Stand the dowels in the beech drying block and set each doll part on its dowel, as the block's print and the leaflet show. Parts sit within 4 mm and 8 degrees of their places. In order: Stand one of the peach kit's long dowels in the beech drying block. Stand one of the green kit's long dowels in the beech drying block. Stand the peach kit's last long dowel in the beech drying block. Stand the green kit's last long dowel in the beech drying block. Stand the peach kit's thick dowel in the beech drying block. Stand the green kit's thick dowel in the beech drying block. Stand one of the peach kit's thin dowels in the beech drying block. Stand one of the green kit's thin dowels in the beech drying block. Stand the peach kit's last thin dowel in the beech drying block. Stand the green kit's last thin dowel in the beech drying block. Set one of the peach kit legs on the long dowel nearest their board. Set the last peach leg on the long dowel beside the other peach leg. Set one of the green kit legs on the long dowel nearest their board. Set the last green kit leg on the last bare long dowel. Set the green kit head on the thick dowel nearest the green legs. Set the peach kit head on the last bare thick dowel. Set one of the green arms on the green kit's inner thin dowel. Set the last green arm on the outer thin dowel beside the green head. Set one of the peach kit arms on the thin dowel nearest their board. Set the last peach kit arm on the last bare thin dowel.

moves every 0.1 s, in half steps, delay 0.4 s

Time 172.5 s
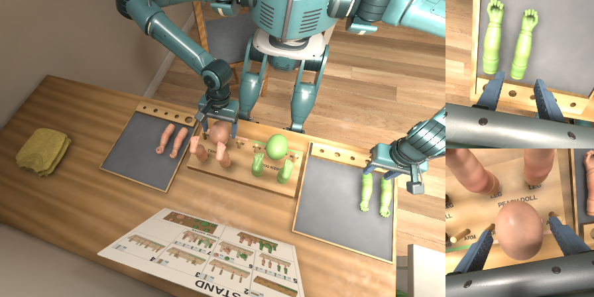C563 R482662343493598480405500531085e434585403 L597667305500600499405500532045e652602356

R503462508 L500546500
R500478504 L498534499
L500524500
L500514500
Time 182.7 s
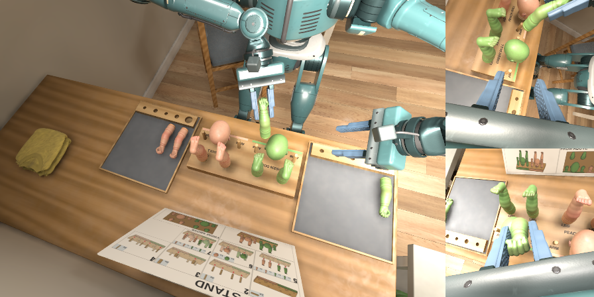C563 R515629334508577437400506495028e444573400 L556622311447577536524473593046e634597345

R494542504512524503500 L546528490502468481500
R497542503510520502500 L548530491502468481500
R497540501508514501500 L548530491502468481500
R499530502 L546530490501468483500
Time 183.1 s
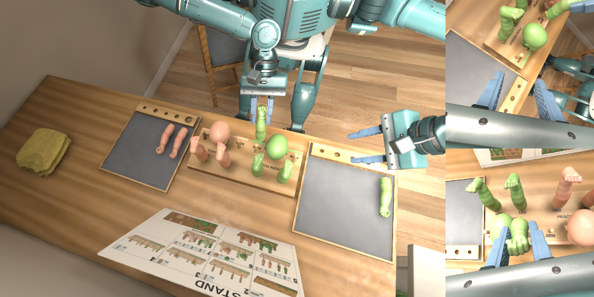C563 R513636334493584447402503518028e451573394 L566628308450583524496470595046e643597350

R499518502 L545530492501468483500
R500508500 L547532493502468481500
L547534493502468481500
L547534493502468481500
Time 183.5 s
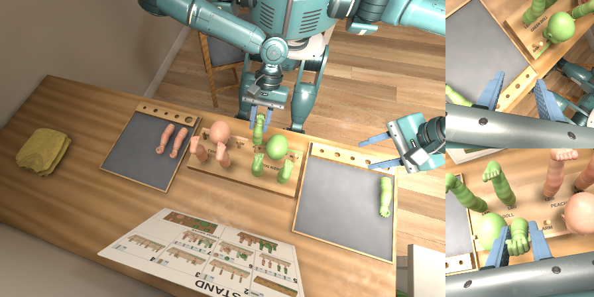C563 R512645335483588455406499533028e456576389 L576634306458590514469472591046e649597355

L547536493502468481500
L547534493501468483500e512500512
L546538495502468481500e510498511
L546538495502468481500
